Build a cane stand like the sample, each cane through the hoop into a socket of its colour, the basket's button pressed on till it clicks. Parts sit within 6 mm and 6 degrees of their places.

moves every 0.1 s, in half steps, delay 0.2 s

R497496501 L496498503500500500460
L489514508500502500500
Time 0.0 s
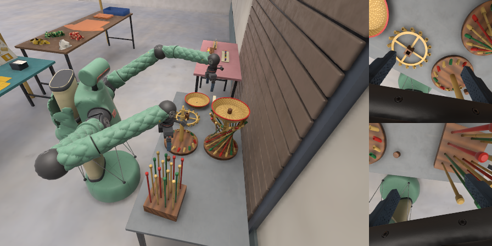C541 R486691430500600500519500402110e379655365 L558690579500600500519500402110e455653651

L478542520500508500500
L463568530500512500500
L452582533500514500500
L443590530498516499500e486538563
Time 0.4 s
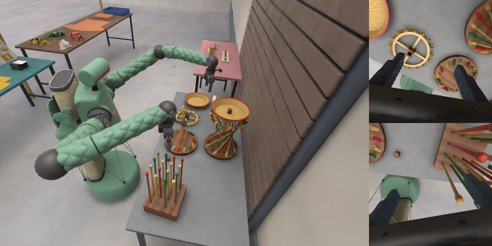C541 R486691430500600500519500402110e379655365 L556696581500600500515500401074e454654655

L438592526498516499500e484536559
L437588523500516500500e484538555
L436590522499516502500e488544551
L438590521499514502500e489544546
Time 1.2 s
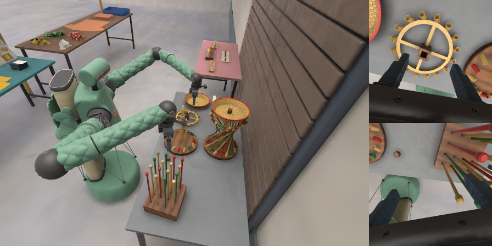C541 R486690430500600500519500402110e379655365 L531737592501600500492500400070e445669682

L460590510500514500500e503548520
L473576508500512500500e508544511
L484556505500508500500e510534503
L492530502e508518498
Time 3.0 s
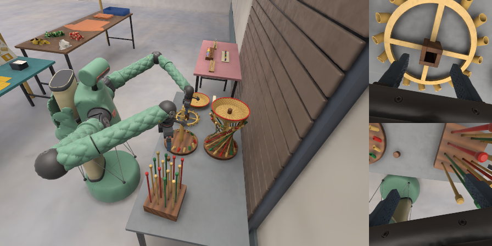C541 R486690430500600500519500402110e379655365 L520766594500600500478500402070e443683691

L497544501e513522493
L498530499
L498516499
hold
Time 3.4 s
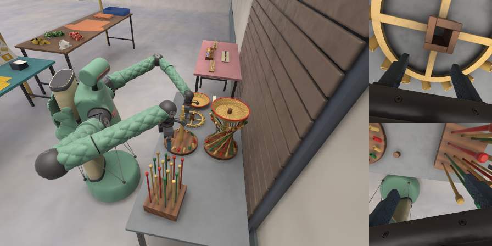C541 R486691430500600500519500402110e379655365 L521777595500600500478500402070e445688691

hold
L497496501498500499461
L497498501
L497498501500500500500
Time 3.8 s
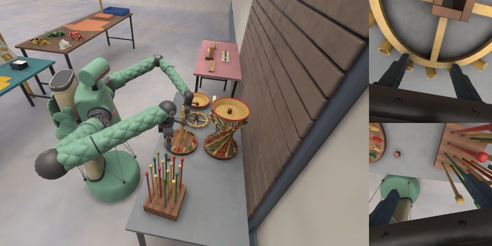C541 R486690430500600500519500402110e379655365 L521779594500600500478500402070e445689690

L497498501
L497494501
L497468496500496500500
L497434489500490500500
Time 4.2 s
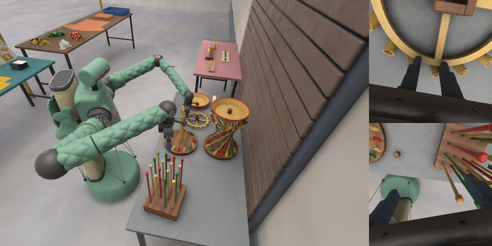C541 R486691430500600500519500402110e379655365 L521778594500600500478500402031e445689691

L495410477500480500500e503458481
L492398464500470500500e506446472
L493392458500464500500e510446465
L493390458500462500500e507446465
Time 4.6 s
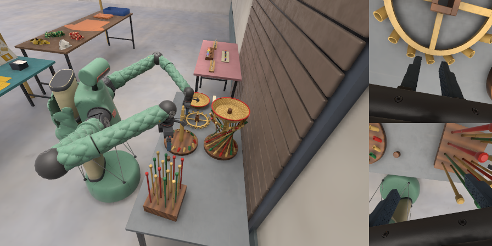C541 R486690430500600500519500402110e379655365 L520764591500600500489500401031e444683689

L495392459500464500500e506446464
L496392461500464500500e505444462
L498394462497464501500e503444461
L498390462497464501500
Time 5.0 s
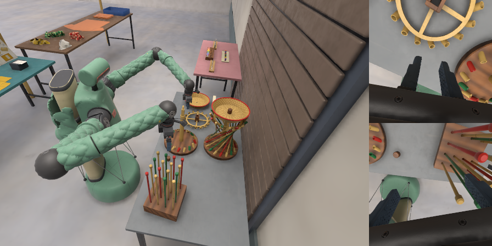C541 R486691430500600500519500402110e379655365 L519741581500600500516500401031e444670683

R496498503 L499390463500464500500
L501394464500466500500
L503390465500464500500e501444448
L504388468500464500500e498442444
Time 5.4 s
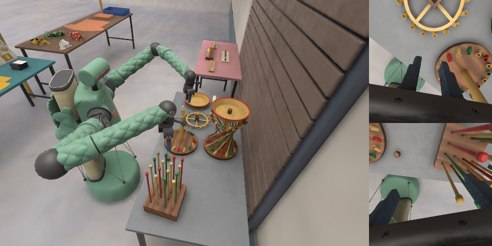C541 R486691430500600500519500402110e379655365 L519719573500600500542500409031e443657676

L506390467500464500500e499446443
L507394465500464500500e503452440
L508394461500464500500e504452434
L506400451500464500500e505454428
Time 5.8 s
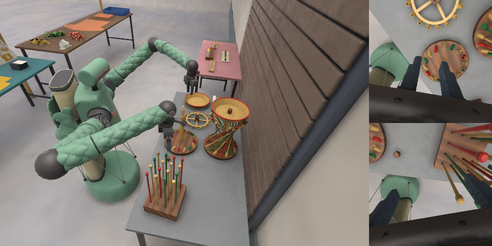C541 R486691430500600500519500402110e379655365 L521695565500600500565500424031e441644666

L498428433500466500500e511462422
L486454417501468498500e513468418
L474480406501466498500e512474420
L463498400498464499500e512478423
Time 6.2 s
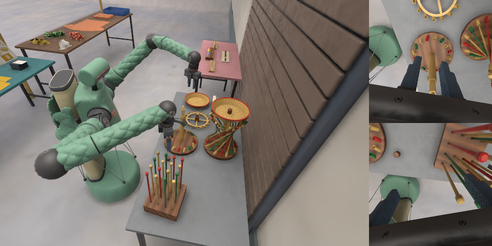C541 R486691430500600500519500402110e379655365 L521677553499600500583500444031e440633652

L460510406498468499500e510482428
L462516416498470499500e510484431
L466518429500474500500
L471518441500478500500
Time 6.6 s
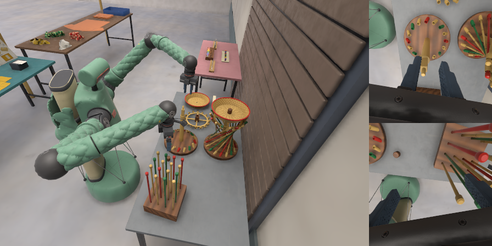C541 R486691430500600500519500402110e380655365 L514678531500600500594500466031e440627637

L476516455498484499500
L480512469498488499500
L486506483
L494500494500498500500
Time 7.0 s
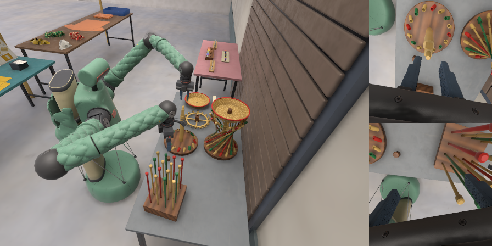C541 R486691430500600500519500402110e380655365 L509682519500600500598500481031e441624628

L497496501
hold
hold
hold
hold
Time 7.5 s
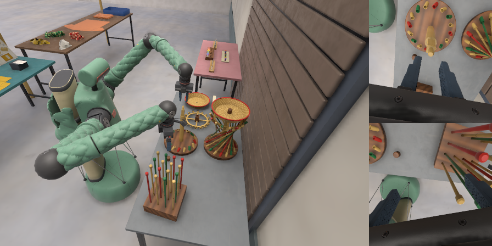C541 R486691430500600500519500402110e380655365 L508683518500600500598500482031e441623626

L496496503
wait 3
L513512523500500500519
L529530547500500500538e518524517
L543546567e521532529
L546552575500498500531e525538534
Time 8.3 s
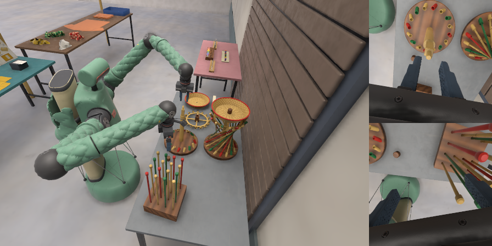C541 R486691430500600500519500402110e380655365 L510685521500600500598500483031e441624627

L548556579e526542537
L548556576e524542536
L545558577500498500500e522542535
L542560577e522544535
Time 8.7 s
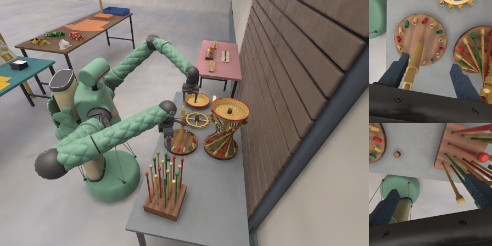C541 R486691430500600500519500402110e380655365 L521697536500600500599500483070e444630637

L542564577e522546535
L539566578e520548534
L538566577e519548533
L534568575500498500500e519548533
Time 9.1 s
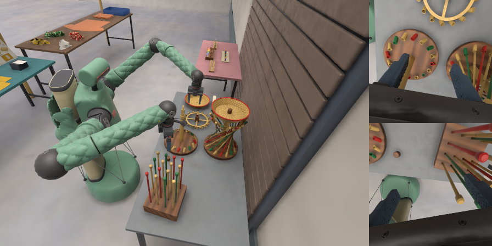C541 R486691430500600500519500402110e379655365 L531711552500600500599500484070e447638646

L529568573e518546530
L526574573501498498500e518550530
L524576570e516550529
L519580565e515550526
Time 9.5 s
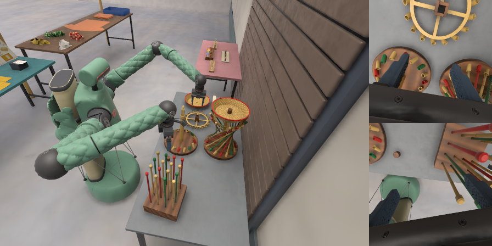C541 R486691430500600500519500402110e379655365 L539727569499600500599500485070e449647655

L513584559500498500500e516552525
L509588555e515552522
L505588546e519552515
L499584531e518548510
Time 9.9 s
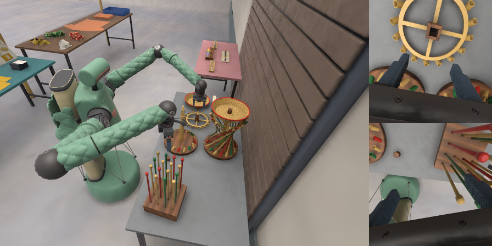C541 R486691430500600500519500402110e379655365 L543745582500600500599500486070e451656663

L498564517e518538501
L498542508
L498520504
L496506503498498499500
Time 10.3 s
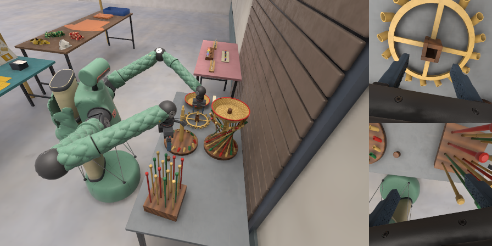C541 R486691430500600500519500402110e379655365 L544762588500600500599500486070e453664667

hold
hold
L500516500
L500538500
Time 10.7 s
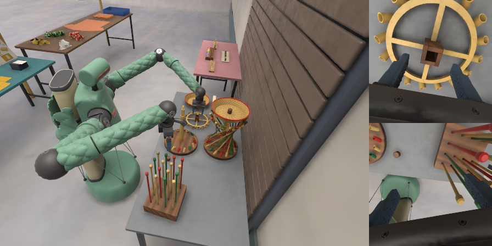C541 R486691430500600500519500402110e379655365 L543764588500600499599500487070e453666668

L499552502
L501550503501500498500
L499542502e520526484
L497528501
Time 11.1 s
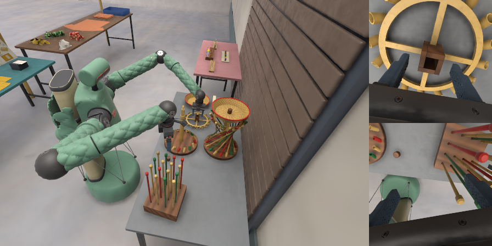C541 R486691430500600500519500402110e379655365 L544773588500600499599500487070e455670667

L497514501500500500500
hold
hold
L499498502500500500461
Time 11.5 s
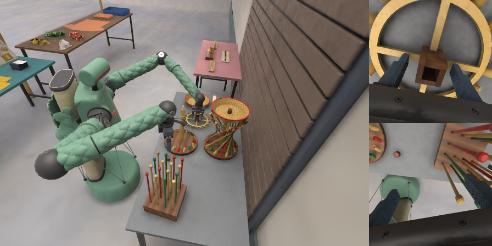C541 R486691430500600500519500402110e379655365 L544778588500600500599500487070e457673666

hold
L497496501
hold
L497492501
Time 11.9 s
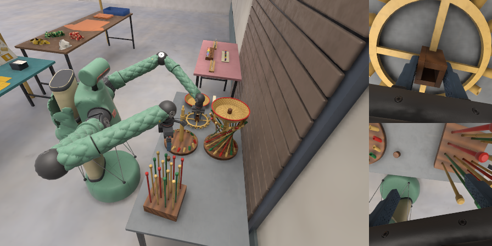C541 R486691430500600500519500402110e379655365 L544778588500600500599500487037e457673666

L498474499500502500500
L495450497500504500500
L489428492500514500490
L482414488500524500500e489472499
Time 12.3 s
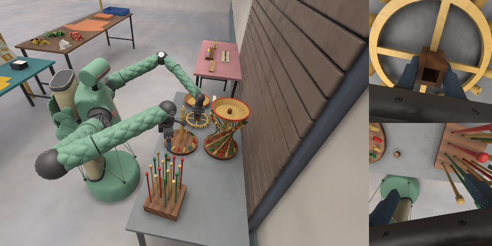C541 R486691430500600500519500402110e379655365 L544775588500600500599500486038e456672666

L480402487498530499500e486464497
L480396487500532500500
L481392485500534500500
L479392484500534500500
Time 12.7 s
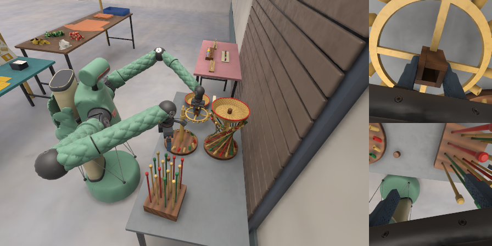C541 R486691430500600500519500402110e379655365 L541757585500600500595500468038e452664668

L477392483500534500500e489470492
L478390481500534500500e489466487
L478390477500534500500e492470485
L477392476500534500500e493472483
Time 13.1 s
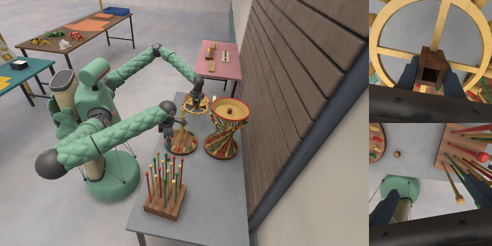C541 R486691430500600500519500402110e379655365 L536734581500600500584500445038e447656669

L474398472499534502500e495474479
L472394467500536500500e497474476
L472402464500534500500e502476471
L470400459500534500500e502474467
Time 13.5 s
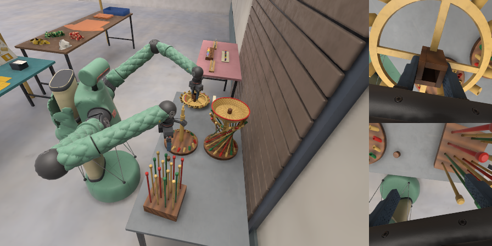C541 R486691430500600500519500402110e379655365 L531712576500600500567500425038e443648667

L471408453500534500500e507478463
L469410444500534500500e508478456
L466418436500534500500e512478449
L464430428500534500500e516482445
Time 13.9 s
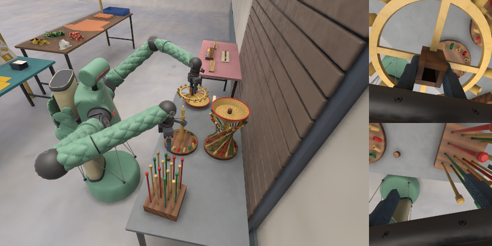C541 R486691430500600500519500402110e379655365 L525691565500600500545500411038e442641662

L462440416500536500500e520484438
L463456409500534500500e525490434
L464474408500534500500e527496433
L465490406498534499500e530502432
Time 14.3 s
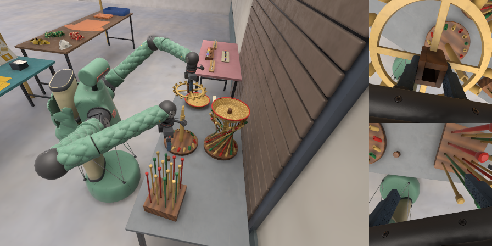C541 R486691430500600500519500402110e379655365 L518677549500600500520500402038e443636652

L469506415498530499500e532510437
L475518429500524500500e530516445
L480522441499520502500e528518452
L481522451499518502500e526516457
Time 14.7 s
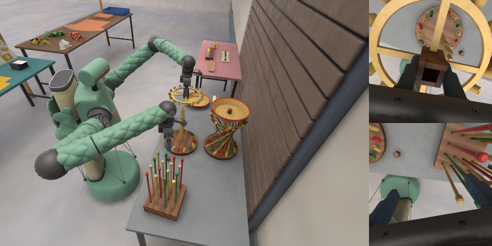C541 R486691430500600500519500402110e380655365 L511677529500600500497500400038e447635640

L484518462500514500500
L487514470498510499500
L492506485498506499500
L497498496
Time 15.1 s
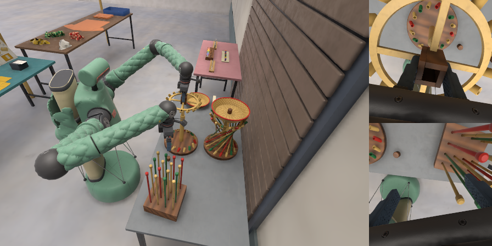C541 R486691430500600500519500402110e380655365 L508682519500600500484500401038e450637632

hold
L496496503
L496498503
L498510504
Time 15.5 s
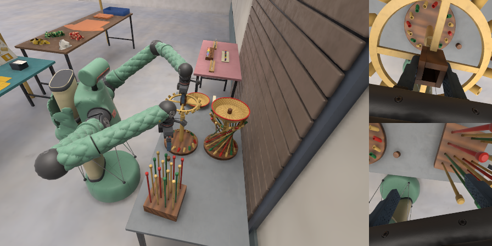C541 R486691430500600500519500402110e380655365 L508683517500600500483500402038e451637631

R497496501 L500524504
L500530504
L498530504
L497528501
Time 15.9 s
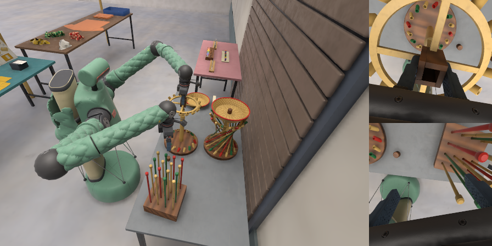C541 R486691430500600500519500402110e380655365 L508687518500600500483500402038e452639632

L497522501e509510487
L496516503e507506488
L496514503e510510490
L497526501e516520491
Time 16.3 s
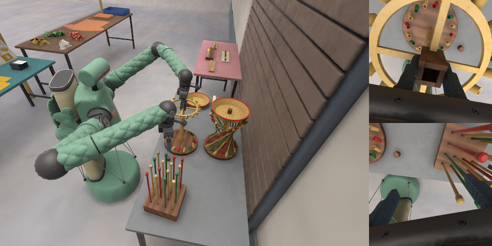C541 R486691430500600500519500402110e379655365 L508693518500600500483500402038e453641633

L497538501
L496546503
L496544503
L497534501
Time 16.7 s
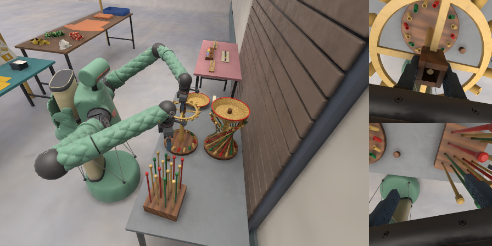C541 R486691430500600500519500402110e379655365 L508700518500600500483500402038e455643633

L497520501
L497508501
hold
hold
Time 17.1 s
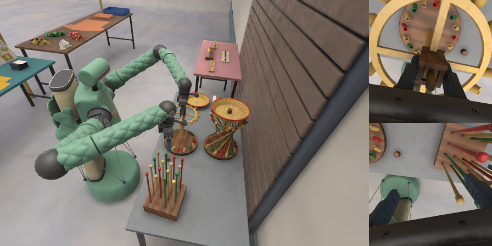C541 R486691430500600500519500402110e379655365 L508707518500600500483500402038e457647634

hold
L496498503500500500526
hold
hold
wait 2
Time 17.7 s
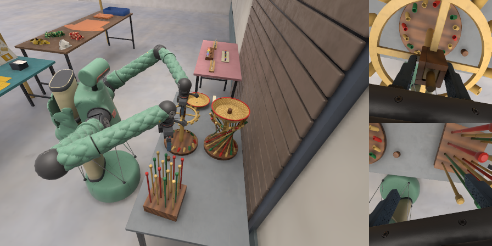C541 R486691430500600500519500402110e379655365 L508707518500600500483500402056e457647634

hold
L497484501
L497462501e498488483
L497444501
L499434502
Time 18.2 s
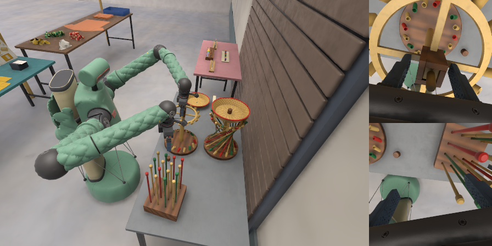C541 R486691430500600500519500402110e379655365 L508706518500600500483500402064e457647634

L498432504
L496430503e493480480
L496434500
L494444499501498498500
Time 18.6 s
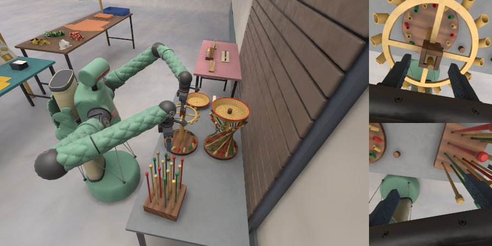C541 R486691430500600500519500402110e379655365 L508694518500600500483500402064e454642633

L489460494500494500500
L480474487500488500500
L466486475500482500500
L449488459500474500500e489474462
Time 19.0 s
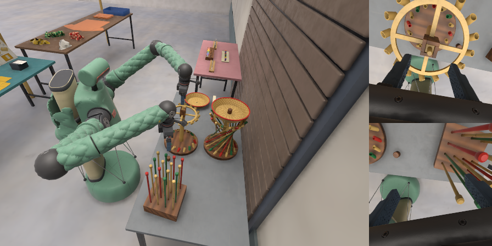C541 R486691430500600500519500402110e380655365 L507683517500600500484500401064e451637631

L443488453500470500500
L443488453501470498500
L456492465500476500500
L466494475500482500500
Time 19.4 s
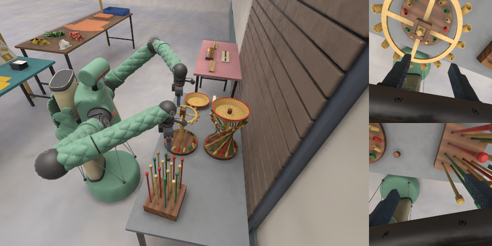C541 R486691430500600500519500402110e379655365 L498680509500600500503500400064e447631625

L480494487498488499500
L488494496
L495496502
hold
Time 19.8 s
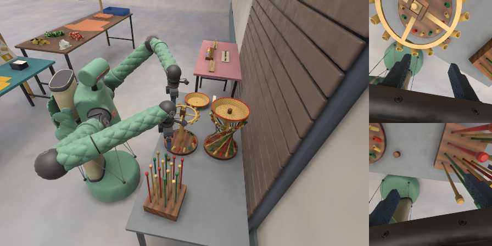C541 R486691430500600500519500402110e380654365 L491679503501600500517500401064e445627621

hold
R497496501 L497496501e505502487
R497490501 L497490501e505496487
R496482503e509488500 L496482503e507492488
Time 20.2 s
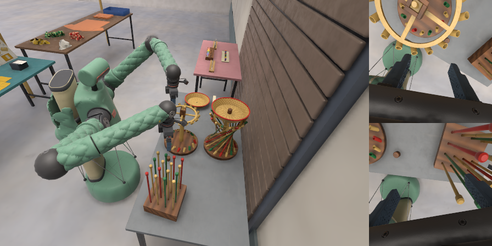C541 R486691430500600500519500402110e380654365 L490679502501600500517500401064e445627621

R496474503e509480500 L498476504e508486489
R496468503e509472500 L498468504e509478487
R497460501e510464499 L496460503e509470487
R497454501e510462499 L496456503e509466487
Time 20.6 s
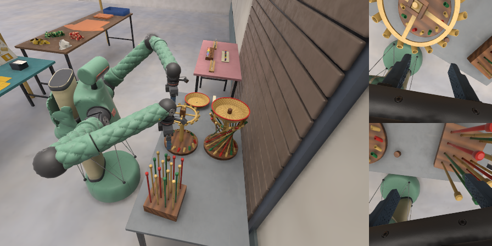C541 R486687430500600500519500402110e380652365 L491675503501600500517500401064e444623621

R496446503e511458501 L497448501e509464487
R496444503e510454503 L497444501e508464486
R499448502e510456503 L496448503e508464486
R497456501e511462501 L496456503e509468487
